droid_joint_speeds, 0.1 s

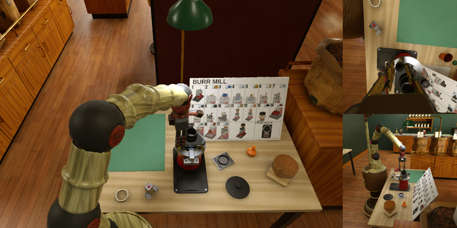R joints 59 -1 28 98 0 55 -129, 289 -428 234, -1 0 -100, 94 -33 -1, 32. Torso joints 144. Base. Camera -230 -119 1084, 59 -31 -75, -47 -88 -1

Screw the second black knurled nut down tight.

[-0.01, 0.01, 0.00, -0.01, -0.04, 0.01, -1.54, 0.75, 0.000, 0.000, 0.000, 0.00]
